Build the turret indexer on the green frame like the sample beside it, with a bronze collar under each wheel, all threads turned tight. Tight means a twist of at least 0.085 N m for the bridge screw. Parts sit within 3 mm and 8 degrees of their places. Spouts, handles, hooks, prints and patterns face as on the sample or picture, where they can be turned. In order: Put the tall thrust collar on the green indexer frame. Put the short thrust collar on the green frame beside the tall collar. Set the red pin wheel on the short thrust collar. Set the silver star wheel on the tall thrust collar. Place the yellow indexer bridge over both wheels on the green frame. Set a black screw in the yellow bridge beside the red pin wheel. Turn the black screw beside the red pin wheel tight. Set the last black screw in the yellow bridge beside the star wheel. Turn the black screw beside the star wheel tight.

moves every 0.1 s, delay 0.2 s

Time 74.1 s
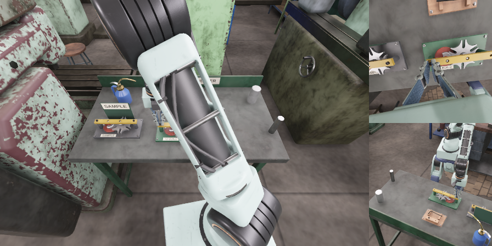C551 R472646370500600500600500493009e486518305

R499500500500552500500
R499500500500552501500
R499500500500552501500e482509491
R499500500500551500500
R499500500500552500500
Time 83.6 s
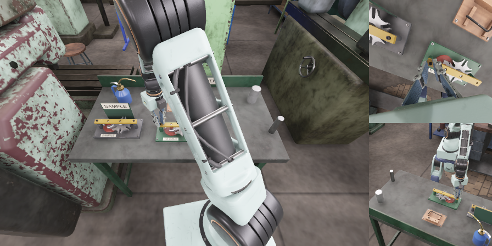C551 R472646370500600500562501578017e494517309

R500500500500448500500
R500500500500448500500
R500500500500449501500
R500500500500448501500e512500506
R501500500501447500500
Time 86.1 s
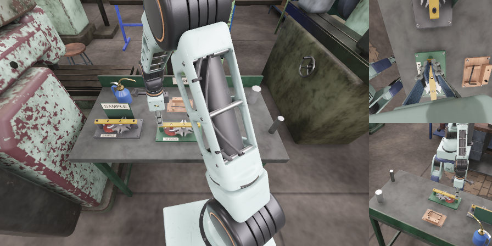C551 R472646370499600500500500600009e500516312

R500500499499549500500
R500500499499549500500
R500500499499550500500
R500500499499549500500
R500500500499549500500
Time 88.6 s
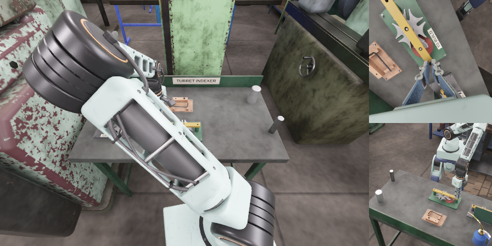C551 R472646370501600501460501408009e469528296

hold
hold
hold
hold
R500500500500510500500
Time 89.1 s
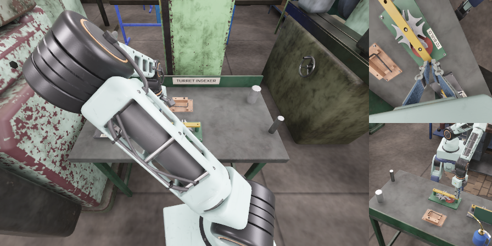C551 R472646370501600501468501405009e470527297

R500500500500519500500
R500500500500516500500
hold
hold
R500500500500501500511
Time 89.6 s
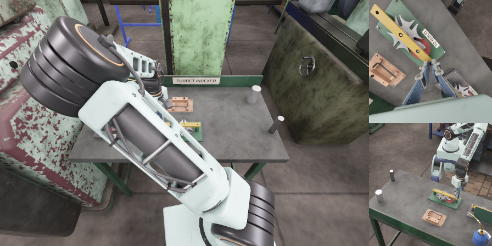C551 R472646370501600501451501413009e468529296

hold
hold
hold
R500499500
R501492502
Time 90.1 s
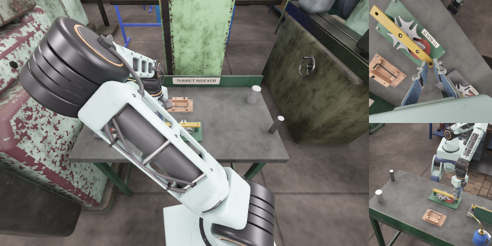C551 R472646370501600501450501413020e468529296

R503485506500499500500
R509483518500495500500
R516485531500489500506
R519489536500476500500
R518495534500463500500e516503529
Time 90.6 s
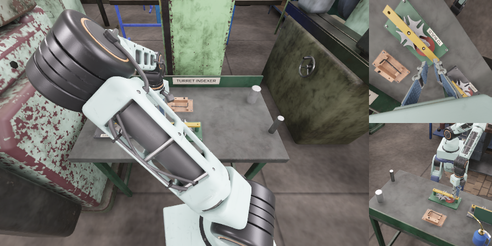C551 R476639378501600501457501410020e471528300

R516497532500457500500e517504528
R516499531500455500500e520504528
R516500530501455500500e521504527
R516500530501456501500e521506526
R515500530501456501500
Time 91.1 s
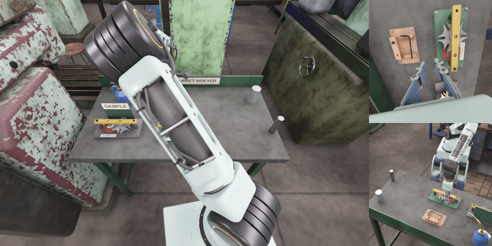C551 R485638395501600500533500406026e481530316

R516501531500455500500
R516502531500455500500
R515504530501456500500
R515506529501456500500
R515508530501455500500
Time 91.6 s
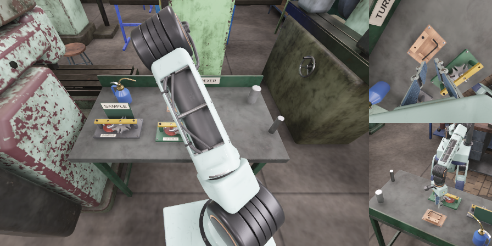C551 R493639412500600500592500460026e493536330

R515514529501460500500
R513519526501466500500
R509521518500479500500
R505519509500492500500
R502511503501498500500
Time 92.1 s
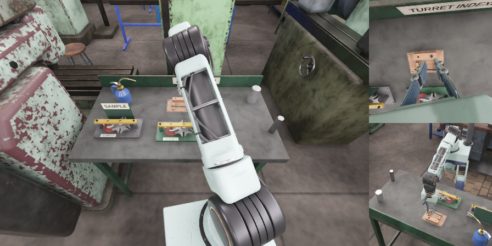C551 R500648426500600499597500526026e503549343

hold
hold
hold
R499508500
R498515500500500499500
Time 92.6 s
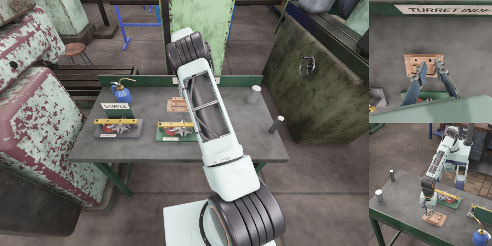C551 R500649426500600500596500527026e503550344

R498517500e494510503
R499513500e495508502
R501507500
R501502500
hold
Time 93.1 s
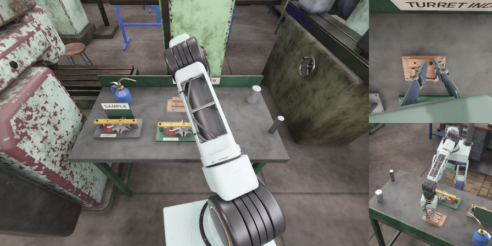C551 R500656426501600500596499527026e502554345

R500500500500500500474
R500500500
hold
hold
hold
hold
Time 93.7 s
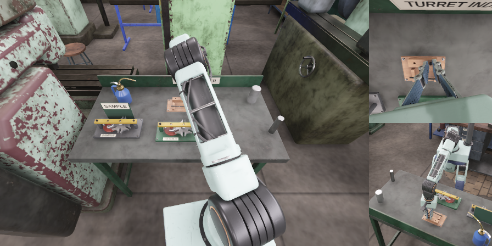C551 R500656426501600500596499527009e502554345

hold
hold
R500492500
R501484497500499500500
R505480484500492500500
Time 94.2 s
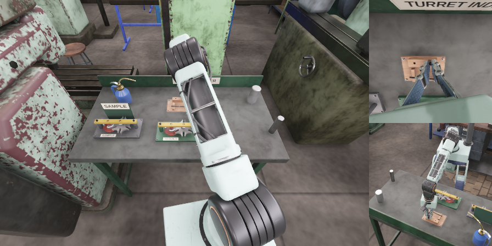C551 R500656426501600500596499527008e502554345

R508483471500483500500
R509487467500470500500
R509491469499460499500
R509494471499456499500
R508494472499455500500
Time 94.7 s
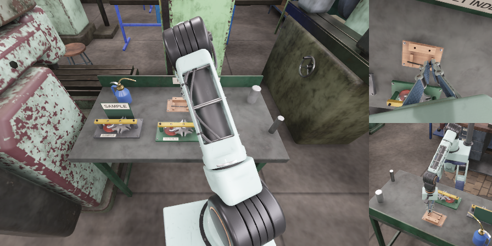C551 R504647413501600501577499564008e505536335

R508493472500456500500
R508494472500455500500e515477484
R508494472499455500500e515480485
R508495473499455500500
R508495473500456500500
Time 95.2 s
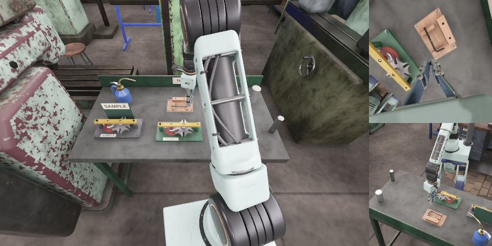C551 R508644399500600501511499599008e513522326

R508495472500456500500
R508495471499455499500
R509495471499455499500
R509495470500459500500
R509496468500463500500
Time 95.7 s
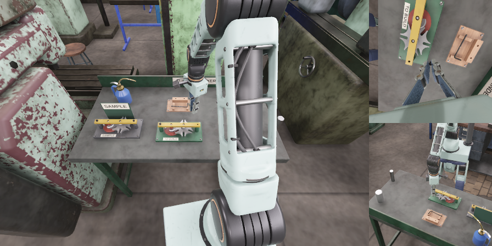C551 R512642384500600500433500575008e523513317

R508498473499477500500
R505501481499491500500
R503502490
hold
hold
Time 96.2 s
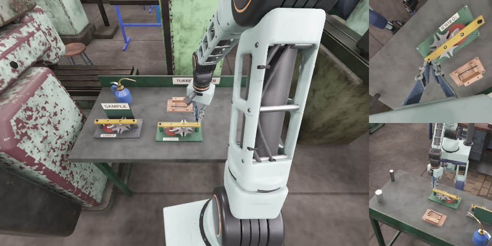C551 R516641370500600500408500538008e528508309

hold
hold
R500502500
R500504501
R500505501
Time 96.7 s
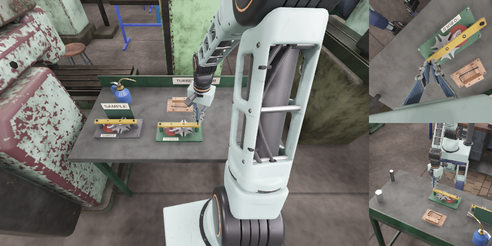C551 R516641370500600500408500538008e528508310

R500505500
R500505500
R500506500
R500506500
R500505500
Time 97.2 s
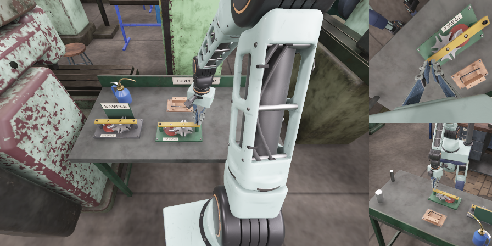C551 R516644371500600500408500538008e528510312

R500505500
R500498500
hold
hold
hold
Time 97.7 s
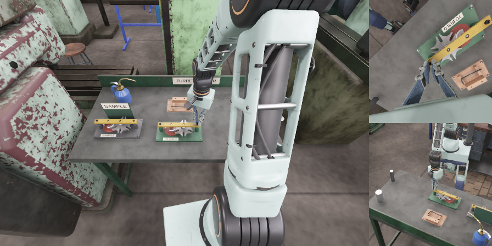C551 R516645370500600500408500538008e528510312

hold
hold
R500500500499507500500
R500500500499517500500
R500500500499532500500
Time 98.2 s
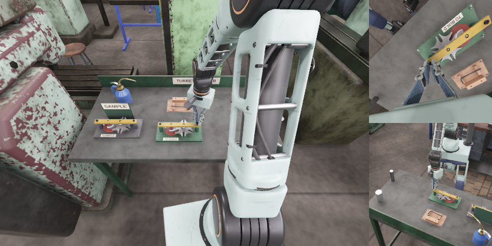C551 R516645370500600500409500542008e528510312

R500500500500545500500
R500501500500551499500
R500500500500552499500
R500500500500552500500
R500500500500553501500
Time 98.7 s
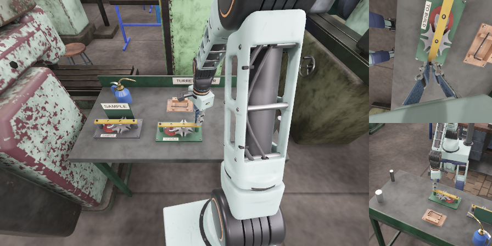C551 R516645370500600500466501594008e522510311

R500500500500552500500e485501499
R500500500499552500500
R500500500499552500500
R500501500500551500500
R500500500500552500500
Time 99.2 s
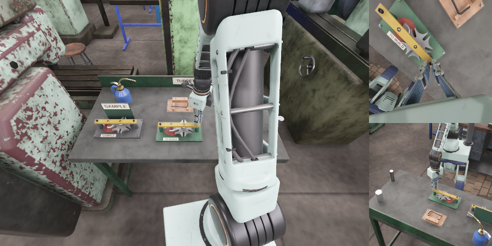C551 R516645370500600499560501580008e515510311

R500500500500552500500e483503497
R500500500500553500500
R499500500500552500500
R500500500500552500500
R500501500500551500500
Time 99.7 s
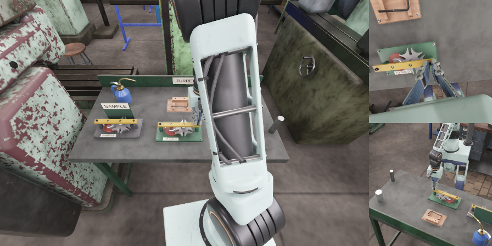C551 R516644370500600500600500494008e507512309

R500501500500552500500e481506499
R500500500500553501500
R499499500500552501500
R499499500500552500500
R499499500500553500500e478509498
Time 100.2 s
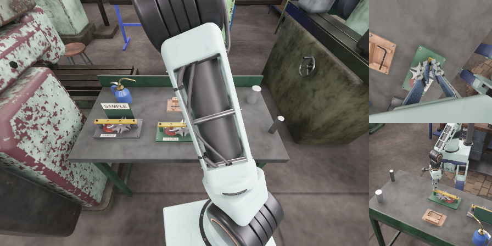C551 R516645370500600500551500414008e497515309

R499499500500552501500
R499499500500552500500
R499499500500552500500
R499499500500552500500e478514498
R499499500500549500500
